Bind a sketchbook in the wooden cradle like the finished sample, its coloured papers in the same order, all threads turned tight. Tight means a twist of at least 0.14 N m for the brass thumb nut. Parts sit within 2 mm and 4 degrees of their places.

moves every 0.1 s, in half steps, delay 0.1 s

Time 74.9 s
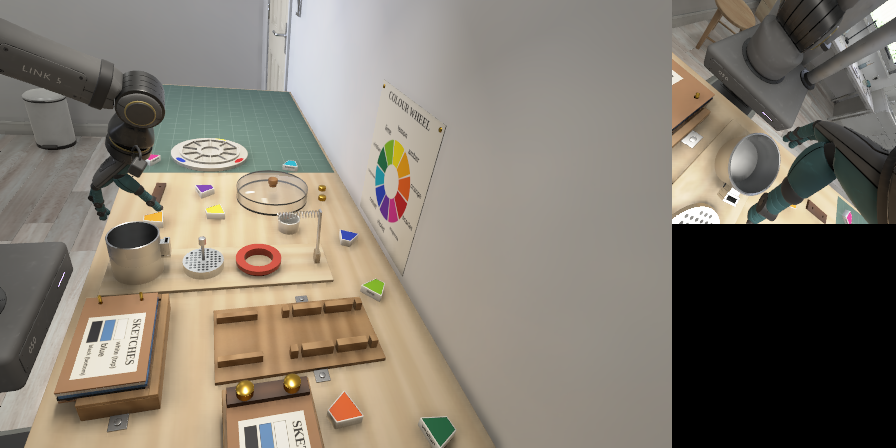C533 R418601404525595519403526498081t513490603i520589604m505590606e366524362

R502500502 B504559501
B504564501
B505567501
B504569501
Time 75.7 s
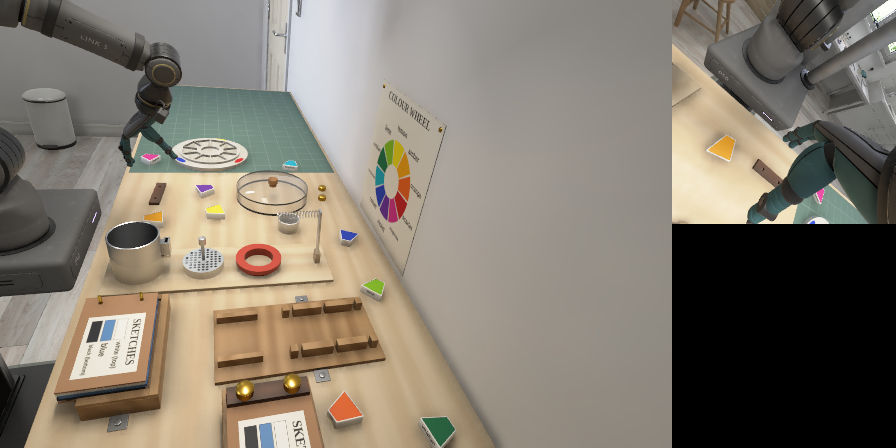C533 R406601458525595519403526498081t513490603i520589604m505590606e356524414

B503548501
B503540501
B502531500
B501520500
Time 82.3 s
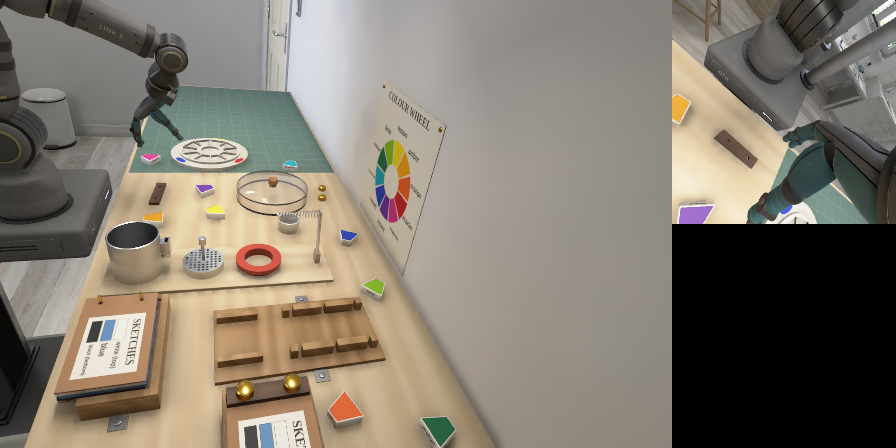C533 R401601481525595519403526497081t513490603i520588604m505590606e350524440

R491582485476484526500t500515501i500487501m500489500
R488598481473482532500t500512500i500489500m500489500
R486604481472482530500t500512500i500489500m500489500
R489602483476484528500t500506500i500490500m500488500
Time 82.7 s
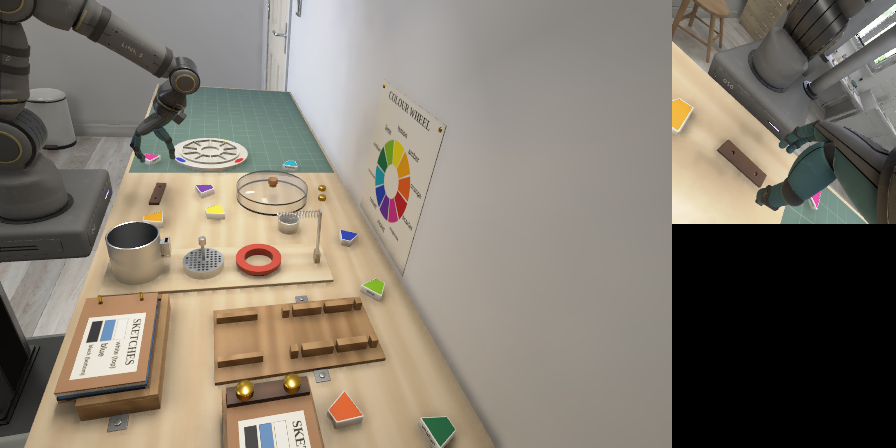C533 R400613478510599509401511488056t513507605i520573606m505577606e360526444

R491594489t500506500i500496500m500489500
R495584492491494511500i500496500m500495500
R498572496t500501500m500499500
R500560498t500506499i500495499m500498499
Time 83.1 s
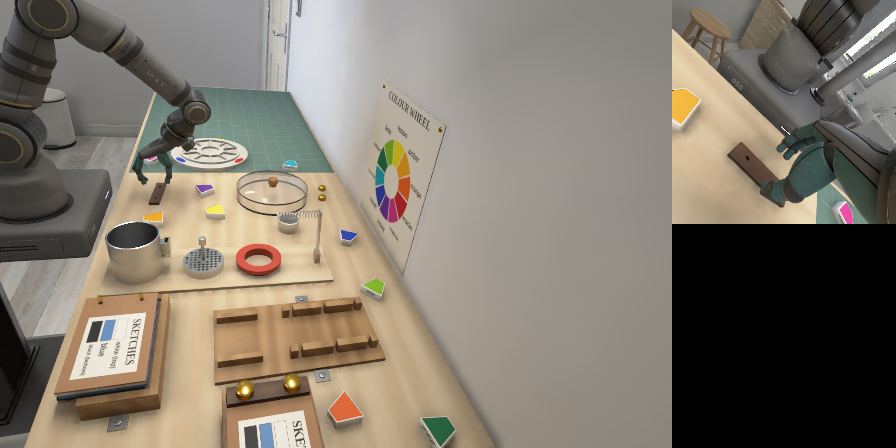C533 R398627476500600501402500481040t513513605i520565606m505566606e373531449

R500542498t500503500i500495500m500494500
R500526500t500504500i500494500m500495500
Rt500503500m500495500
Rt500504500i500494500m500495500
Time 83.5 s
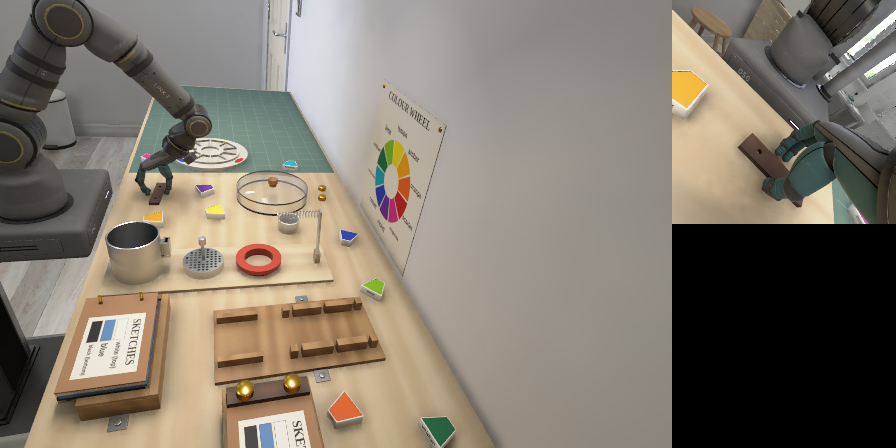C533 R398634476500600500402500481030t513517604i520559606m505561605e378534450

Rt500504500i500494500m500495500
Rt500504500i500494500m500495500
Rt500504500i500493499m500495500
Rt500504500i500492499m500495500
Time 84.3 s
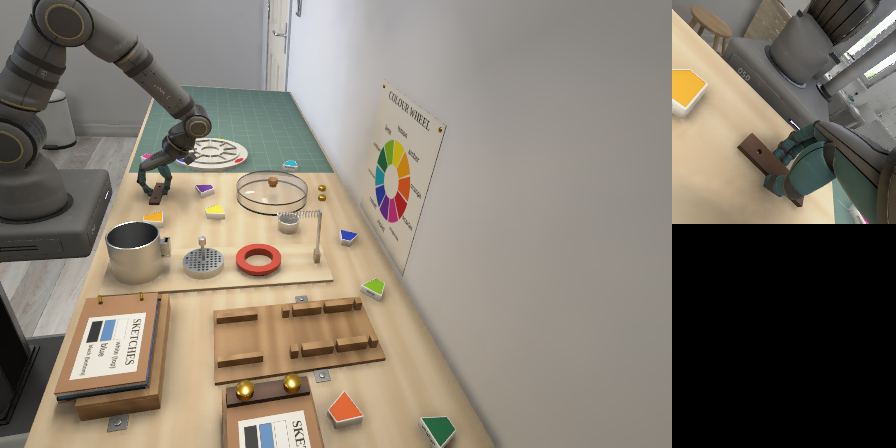C533 R398634476500600500402500481020t513521604i520554605m505554605e378534451

R503446494502502498500
R508414477507516489500t502516496i499492498
R514394455514534479500
R522384424521554466500
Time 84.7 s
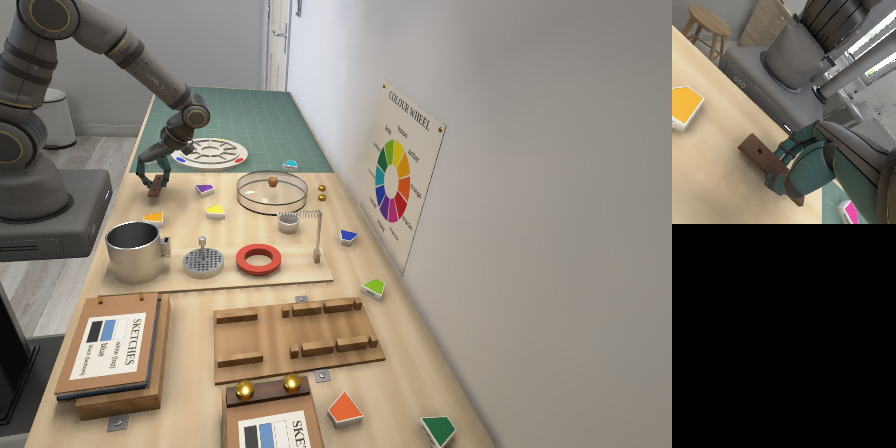C533 R399626475502600502401503485019t513522604i520554605m505554605e374531448

R530386397525568460500
R536402375523578460500
R543418362517580462500
R548438352511580469500
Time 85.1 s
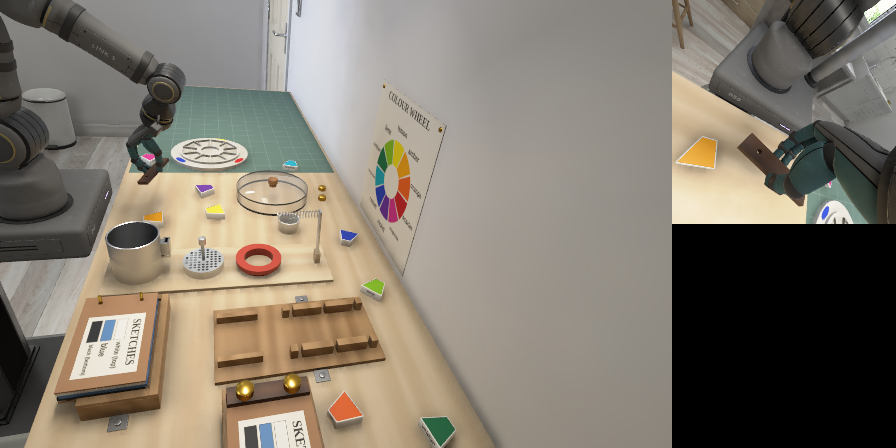C533 R404609459525596509405523522019t513522604i520554606m505554605e351525439

R551450345508580475500
R555464341505578482500
R557474339503576488500
R559484337504572496500
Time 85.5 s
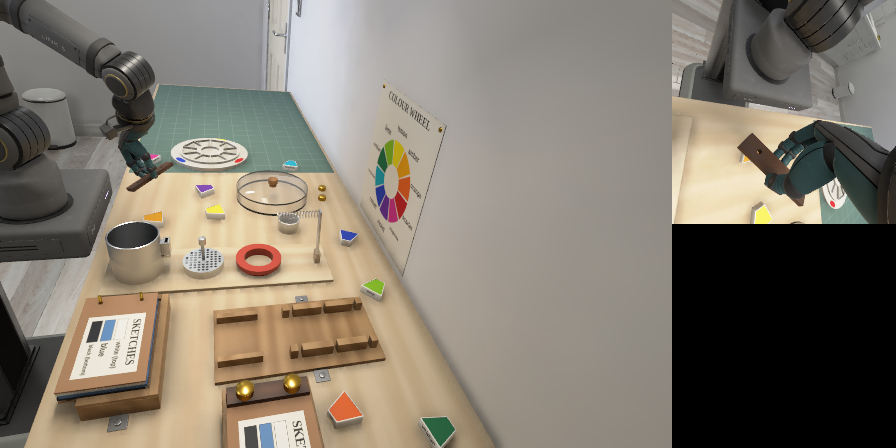C533 R413601436540592500426532560019t513522604i520554606m505554605e342525437

R559492335504568502500
R561500334507562511500
R561506334508558519500
R563510336512550529500
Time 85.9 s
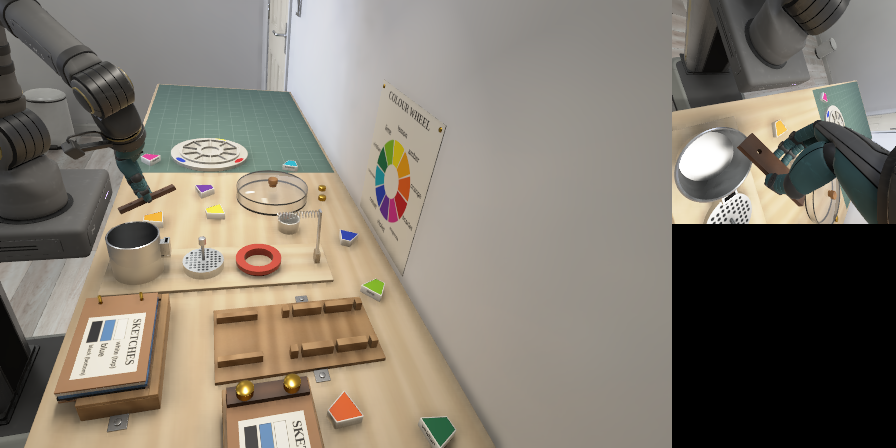C533 R421599410536593489452528583019t513522604i520554606m505554605e353525434

R563516340517542539500
R562522350522532544500
R557532363524526546500
R541548394521516538500e599634384
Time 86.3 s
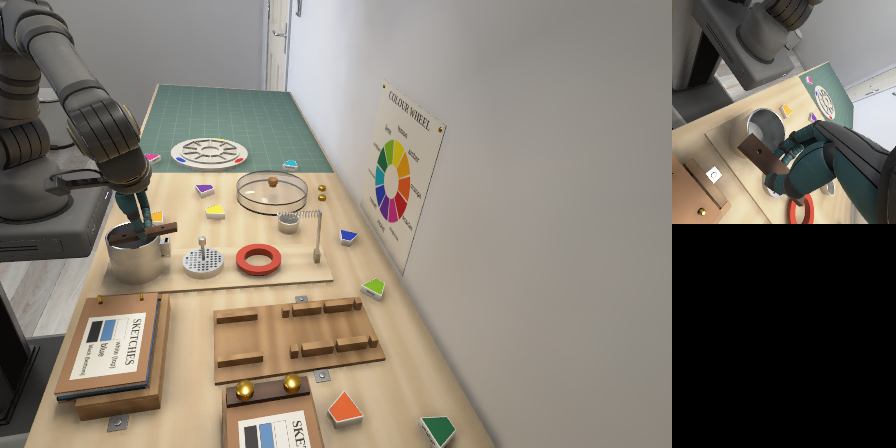C533 R430601386515599492469512594019t513522604i520554606m505554605e378534422

R526560430514510525500e559608411
R513552463e530566445
R507534483
R503516494502500502500
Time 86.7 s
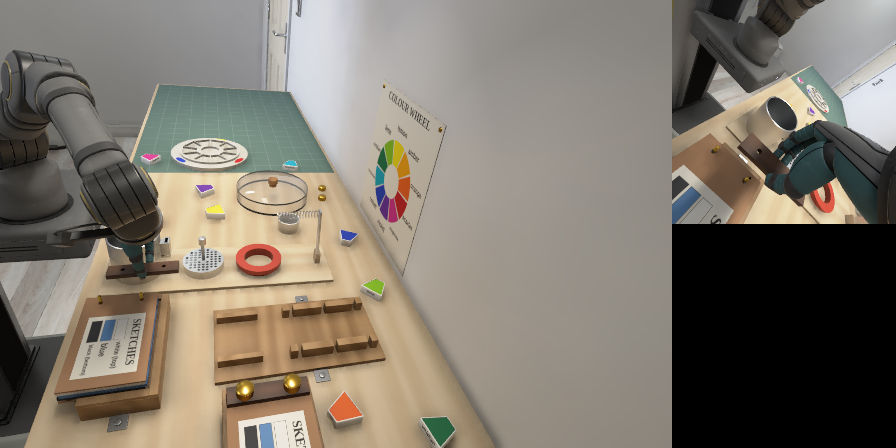C533 R434609374500600500473500596019t513522604i520554606m505554605e391552407

hold
R502502500500500500500
hold
hold
R500500502
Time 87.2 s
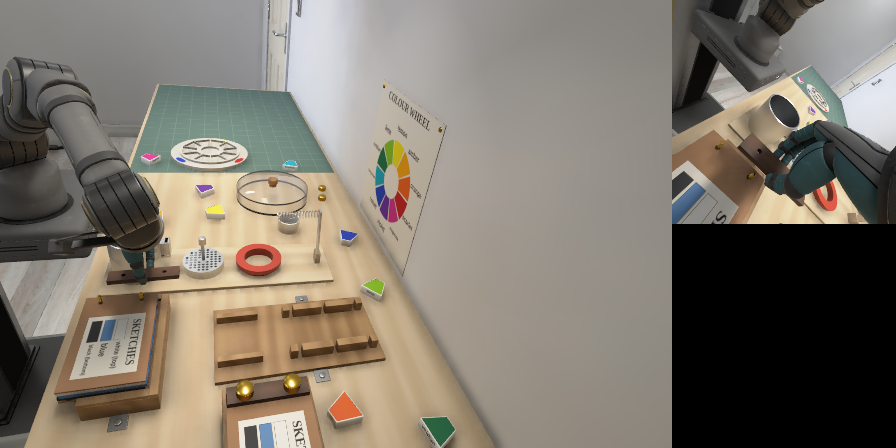C533 R435610374500600500474500596019t513522604i520554606m505554605e391554406

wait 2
R483506493500500502500
R467514485
R454520478500500504500
R452522478e479486488
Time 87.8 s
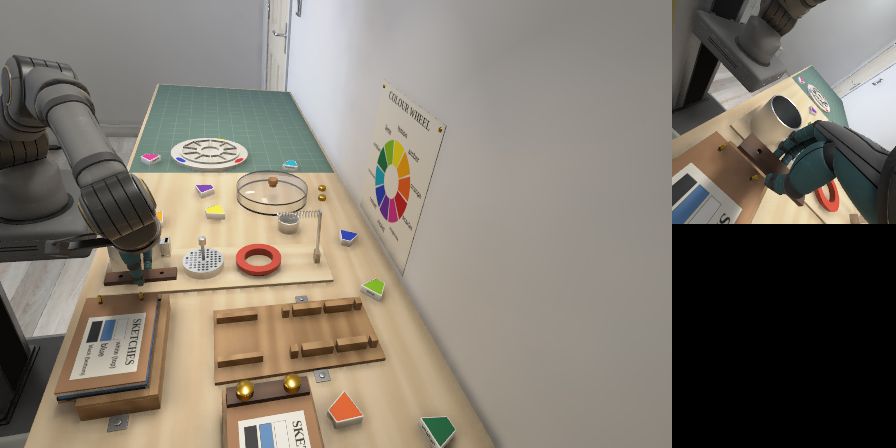C533 R433611373500600500474500596019t513522604i520554606m505554605e391553406

R462520483e481490488
R477516490
R490512495
R496510498
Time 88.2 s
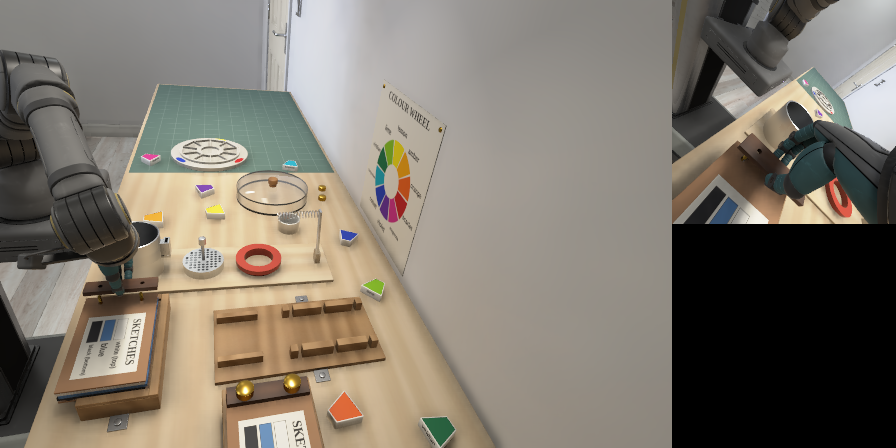C533 R426615370499600500474499596019t513522604i520554606m505554605e388552404

R498510500
R500510502
R500510502
R500512502
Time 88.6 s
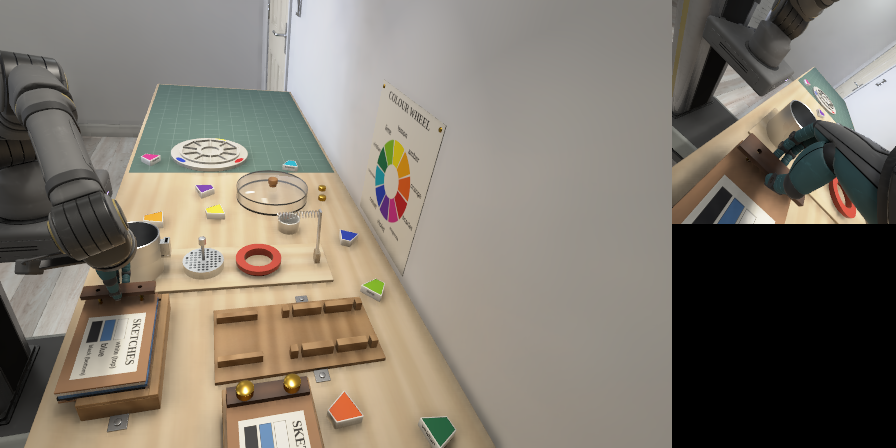C533 R426616370498600500473499596019t513522604i520554606m505554605e388552404

R500512500t503516495m499494498
R502510500
R502508500
hold
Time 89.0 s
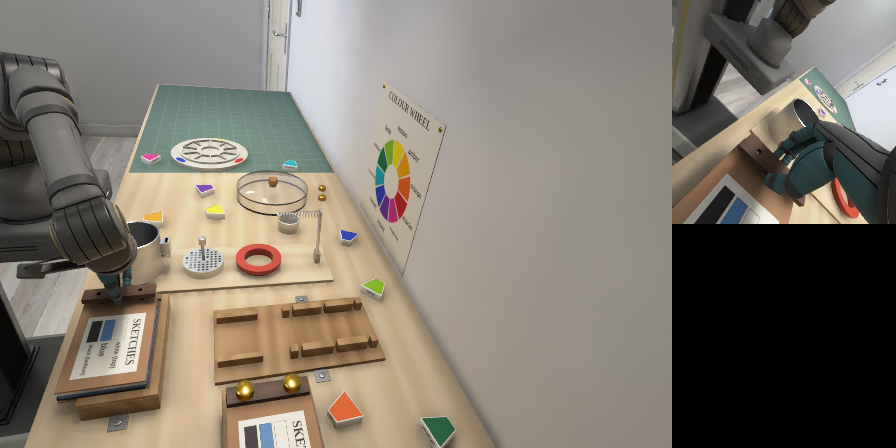C533 R426618370498600500473500596019t513522604i520554606m505554605e388552403

hold
hold
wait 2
R500500502
R500500504
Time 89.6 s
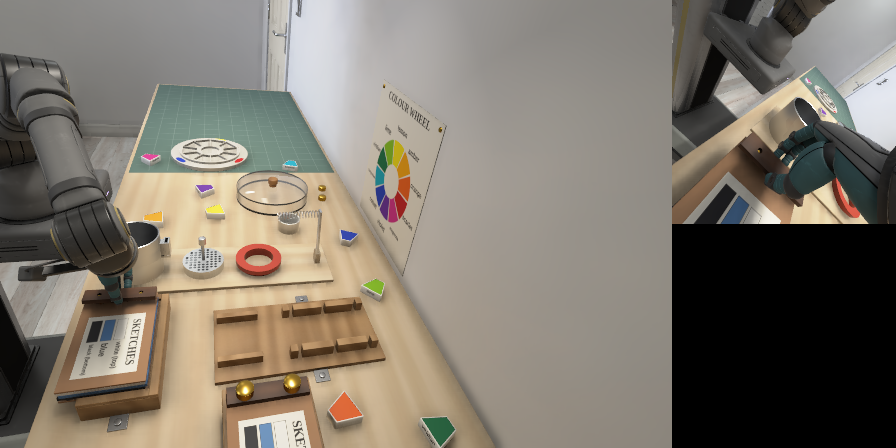C533 R426619370498600500473500596019t513522604i520554606m505554605e388553403

hold
hold
hold
R500504502
R500508502
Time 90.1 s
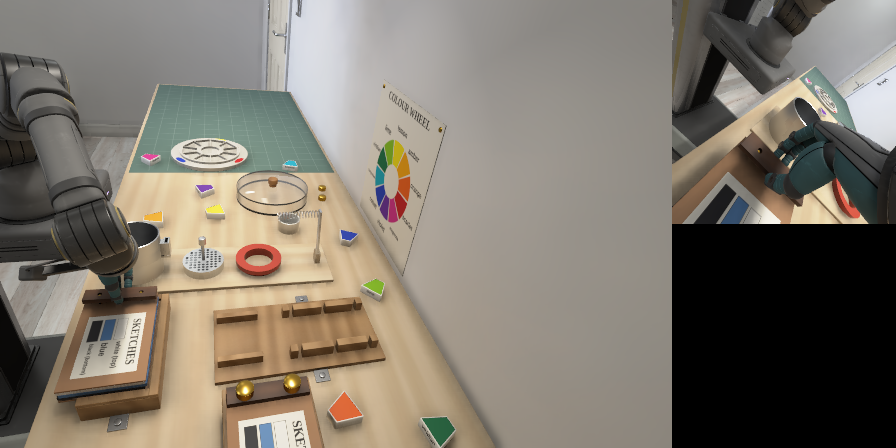C533 R426619370498600500473500596019t513522604i520554606m505554605e388552403

R500512502500498500500
R500512502t501516495
R500510502500502500500
R500508502500506500500t501512497i499493498m500495499
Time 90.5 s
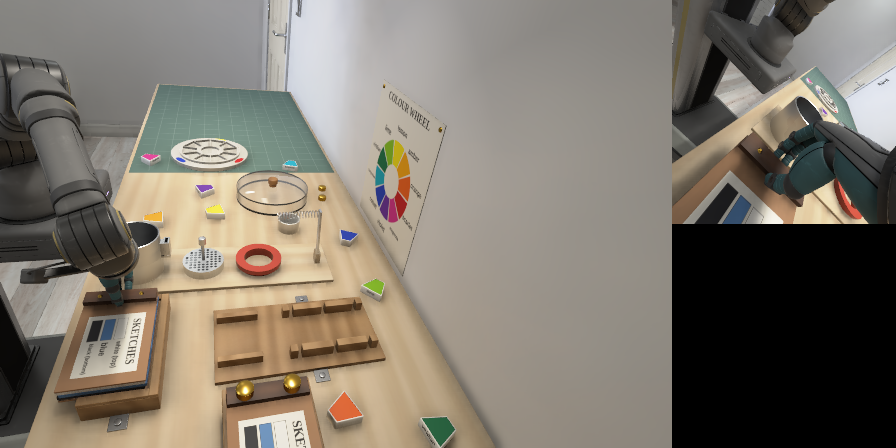C533 R426620370498600500473499596019t513522604i520554606m505554605e389553403

Rt500504499i500498499m500498499
R500504500500500500500t500499500i500501500m500501500
R500502500t501499500i500502500
R500496500t501498500i500502500m500502500
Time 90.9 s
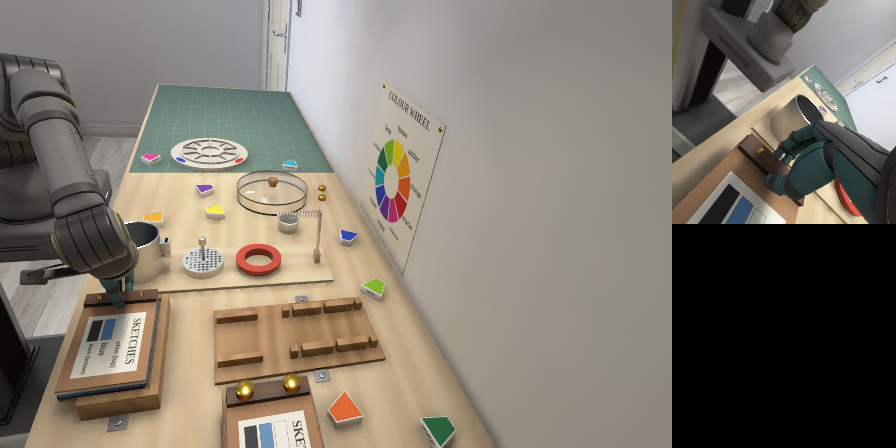C533 R426621370499600500475500597021t513521604i520554605m505555605e389553403

R502474502t501498500i500503500m500503500
R507450509500502498500t500497500i500503500m500503500
R523436538497510488500t500496500i500505500m500504500
R542434573494518476500t500499500
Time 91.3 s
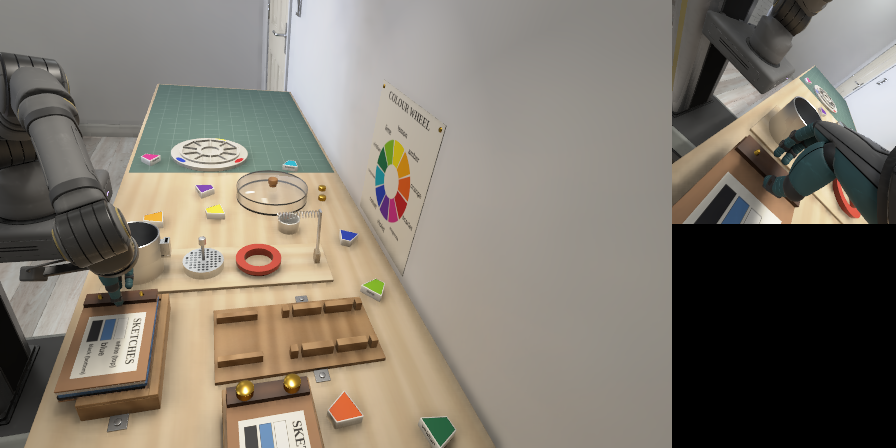C533 R426618370499600500474500597026t513519604i520557606m505558605e388552404

R563444607493528464500
R575452630493534458500m501501500
R584462642495538458500
R586466647499542462500
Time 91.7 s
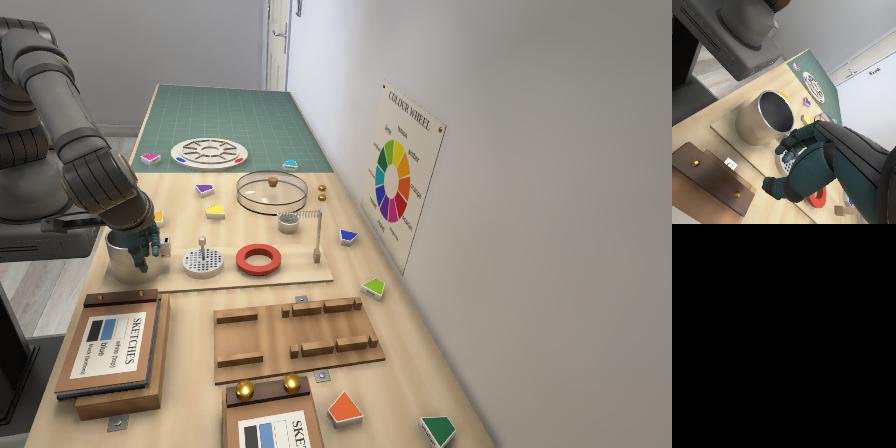C533 R434609384514599496486506599030t513518604i520561606m505560605e382540413

R588472647508544469500t499500501
R591476649514548477500
R592482647523550484500
R594486647527554490500
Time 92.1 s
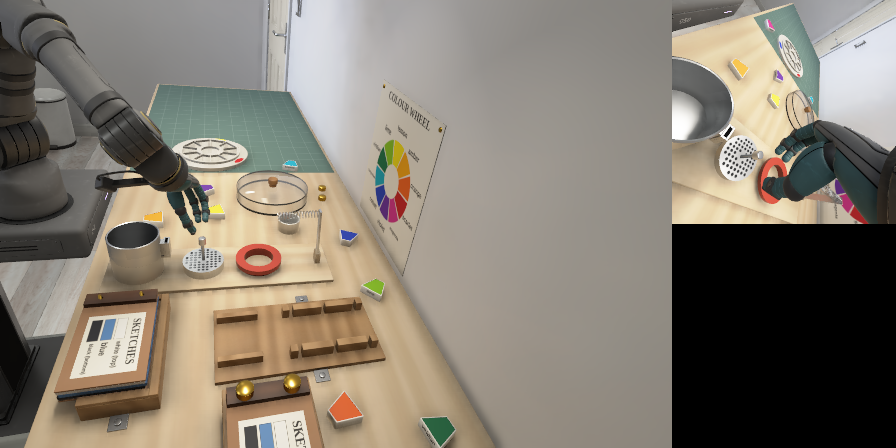C533 R449604406530595492510505599031t513518605i520561606m506561605e374532424

R595492649530558496500
R597496649530560502500
R597502649529566508500
R599504648529570512500
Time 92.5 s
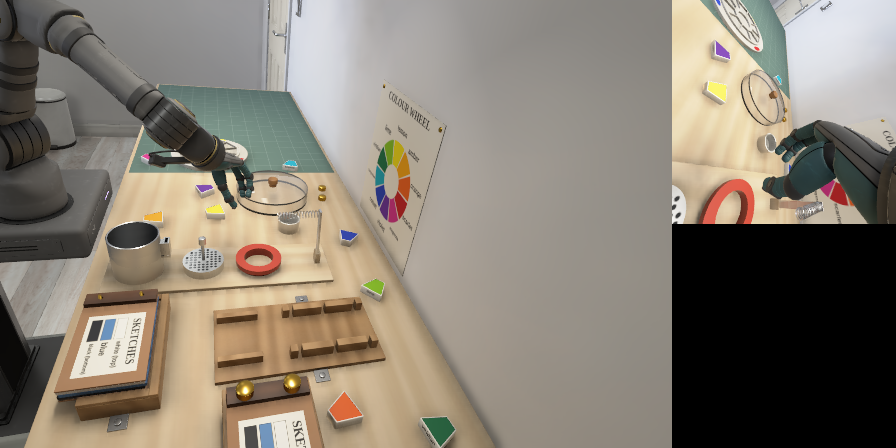C533 R463603429531595496539491592031t512518605i520561606m506561605e373530430

R599510650527574516500
R599514650526574518500
R600520648522576518500
R600524648518576519500
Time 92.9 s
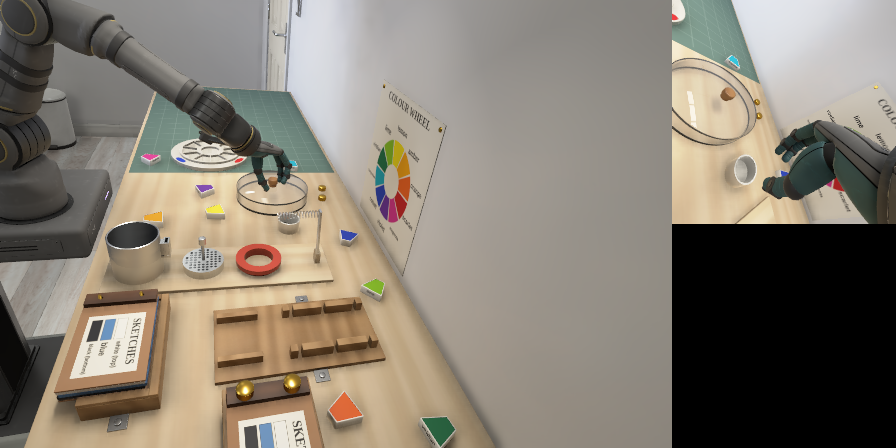C533 R477604452522598499571484569031t512518605i520561606m506561605e378533436

R602530648514578519500
R600534648508576519500
R587536635503568518500
R576536620499558514500
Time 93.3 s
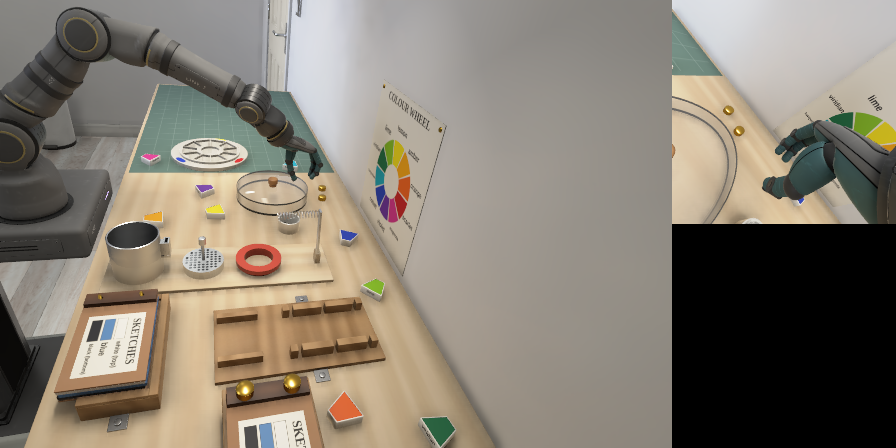C533 R492609474509600502594491533031t512518605i520561606m506561605e390543455

R558542600497546512500
R538558571497532508500
R520564545
R508550519500510502500
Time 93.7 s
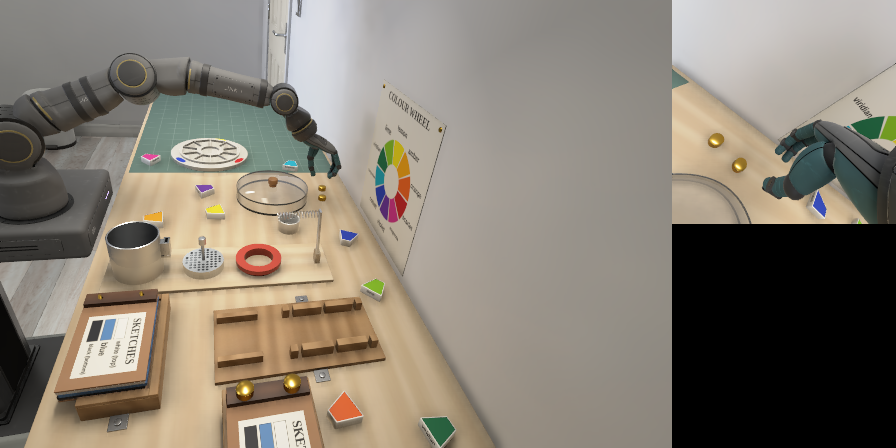C533 R503615490501600500600499506031t512518605i520561606m506561605e400565468

R503530508
hold
hold
hold
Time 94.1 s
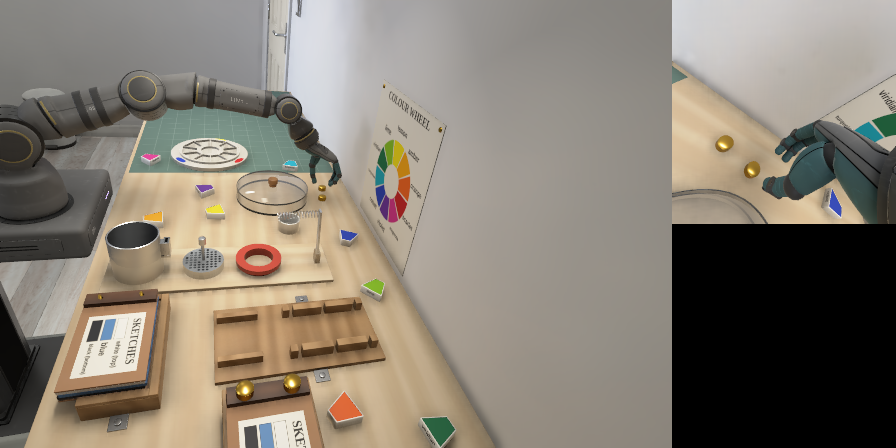C533 R503621493500600500600500501031t512518605i520561606m506561605e402571468

hold
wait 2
R500498496
hold
hold
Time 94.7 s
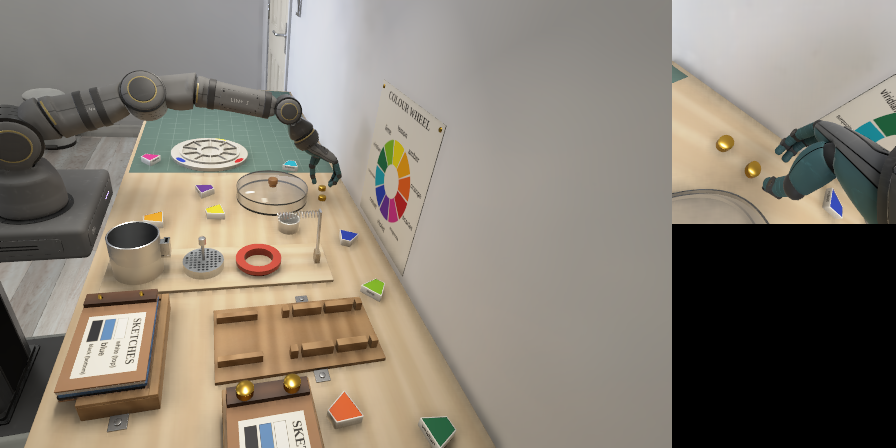C533 R503621493500600500600500501031t512518605i520561606m506561605e402571468

hold
R502516506500502500500
R505532512500506500500
R507546513
R505548510500506500500
